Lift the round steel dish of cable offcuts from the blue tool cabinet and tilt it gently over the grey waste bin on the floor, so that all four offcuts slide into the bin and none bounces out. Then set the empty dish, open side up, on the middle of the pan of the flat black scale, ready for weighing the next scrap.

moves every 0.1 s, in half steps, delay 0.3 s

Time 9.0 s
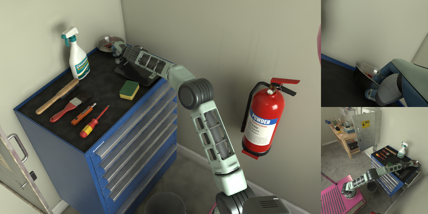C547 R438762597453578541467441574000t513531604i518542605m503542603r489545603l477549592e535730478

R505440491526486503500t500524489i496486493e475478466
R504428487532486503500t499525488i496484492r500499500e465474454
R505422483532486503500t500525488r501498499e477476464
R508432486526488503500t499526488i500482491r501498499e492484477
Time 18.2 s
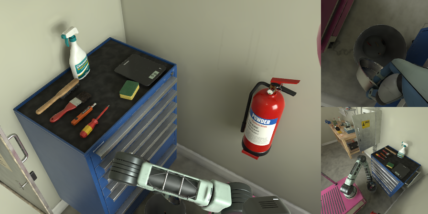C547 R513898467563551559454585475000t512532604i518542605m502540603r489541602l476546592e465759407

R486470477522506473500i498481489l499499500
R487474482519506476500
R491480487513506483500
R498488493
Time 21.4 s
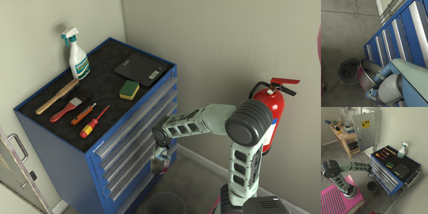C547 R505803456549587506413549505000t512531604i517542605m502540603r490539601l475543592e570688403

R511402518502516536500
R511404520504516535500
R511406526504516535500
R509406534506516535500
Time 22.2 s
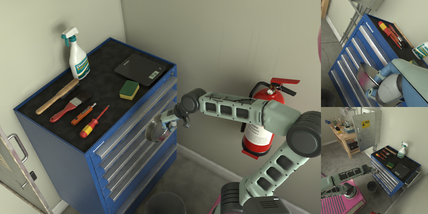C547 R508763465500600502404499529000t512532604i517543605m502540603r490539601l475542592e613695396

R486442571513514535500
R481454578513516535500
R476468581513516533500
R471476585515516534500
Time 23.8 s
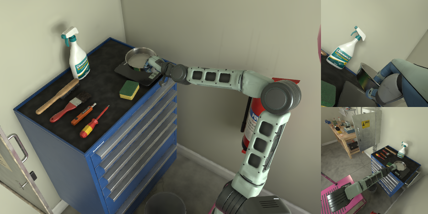C547 R484743537448573543449432553000t513532604i517543605m502539603r490539601l476542592e602702445

R492504512502504501500
hold
hold
Rm502495497l500497499
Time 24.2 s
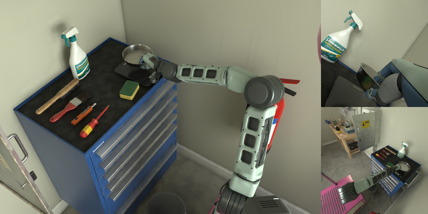C547 R477749552451573547453432557000t513532604i517543605m502539603r490539601l477542592e592704453

hold
R500500494502500499500
R498510491501500496500t498530484i499478487m500498499
R498520487499498496500m500499500
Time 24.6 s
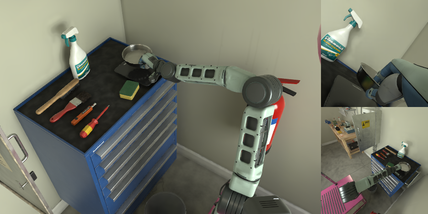C547 R477749552452574548454432558000t513532604i517543605m503540603r490539601l476542592e590703453

R498526485498498493500
R500526487498500493500m500497499l502497499
R499520489
R500514494
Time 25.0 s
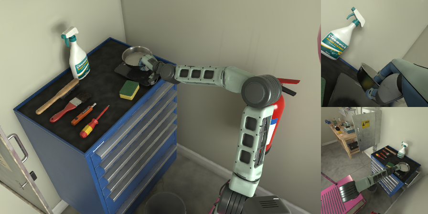C547 R476751552453575548452433558000t513532604i517543605m504540603r490538601l476541592e590703453

R501510498
R501504498
hold
hold
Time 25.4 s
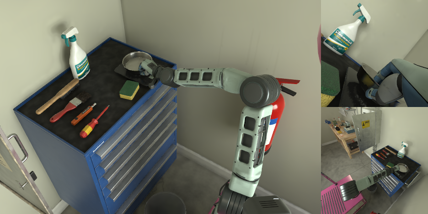C547 R476758550456577546450436559000t513532604i517543605m504540604r490538601l476541592e588703453

Rm500497498r499500500l502497499
R501498496
R501502496
R501506498m501496498r501497499
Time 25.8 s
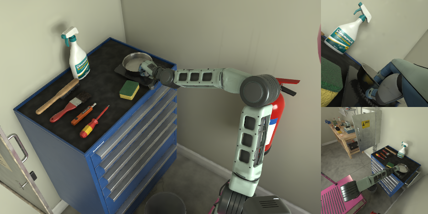C547 R476759550456577546450436559000t513532604i517543605m504540604r490538601l476541592e588704454

R501494496
hold
R501496498m500498498
hold
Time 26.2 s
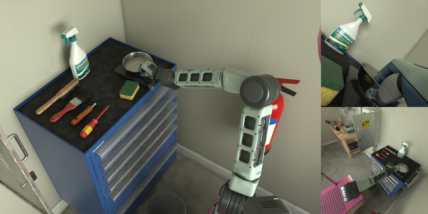C547 R476760550456577546450436558000t513532604i517543605m503540604r489538601l476540592e589704454

hold
hold
R501494498499502502500t499524489i499481491r500499499l502499499
R501492498497504503500t498510497i500493497m500499500r500499500l501499500
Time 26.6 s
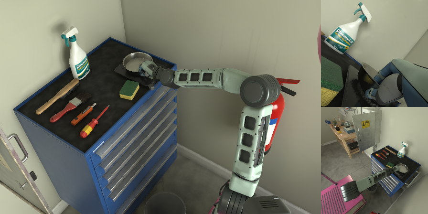C547 R476759550456577546450436559000t513532604i517543605m504540604r490537601l477540592e589704454

R499490496494508505500t500499500i500501500m500501500r500501500l500501500
R500484494492510506500t500498500i500502500m500502500r500502500l499502500
R502476492489514509500t500498499i500503500m500504500r500503500l501501499
R504468493488516511500t500497499i500504500m500505500r500505500l502501499
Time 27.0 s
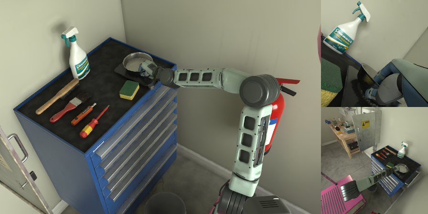C547 R476759550456577546451437560000t513531604i517544606m504540603r490538601l477541592e588703453

R505454489488516511500t499491499i500512500m500513501r500516501l500518500
R508444486490514507500t499481499i500517500m500518501r499525501l499526500
R512432481494508505500t499475499i500522500m500526501r500527501l499526500
R512422479t500475500i500526500m500528501r500527500l499523497
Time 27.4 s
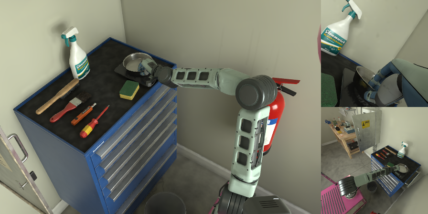C547 R476756549455578544460439568005t513527604i517546605m504543604r490540602l477542592e582699446

R517416478t500480500i500526499m500523502r500525500l500519495
R514420475t500488499m500518500r500517499l500514494
R512436481t500494499r500509499l500508496
R508458488
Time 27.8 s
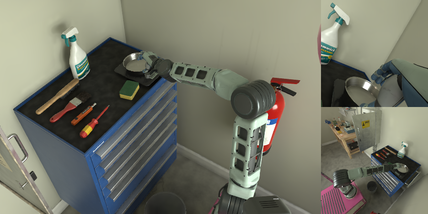C547 R479741546454578543469441575057t512502604i517572606m504572605r489572603l476573592e576693431

R504476493
R503490497r500501500
hold
hold
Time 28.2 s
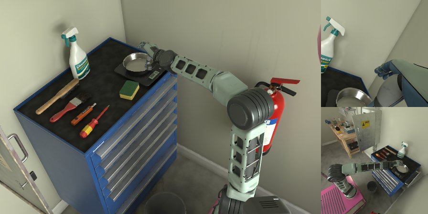C547 R481728542455578543469441575080t512490603i517589604m504589605r489589602l476586587e570690419

hold
hold
hold
hold
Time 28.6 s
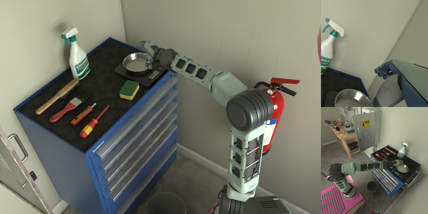C547 R481727542455578543469441575080t512489603i517589604m504590605r489590602l476587586e570689418

hold
R501498498
hold
hold
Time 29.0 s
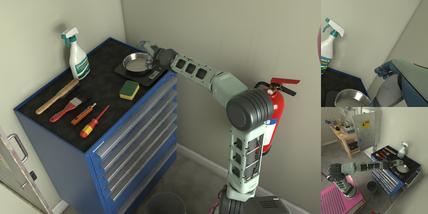C547 R481727542455578543469441575080t512489603i517589604m504590605r489590602l476587586e570689418

hold
hold
hold
hold
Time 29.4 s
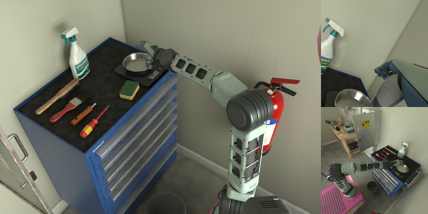C547 R481727542455578543469441575080t512489603i517589604m504590605r489590602l476587586e570689418

done
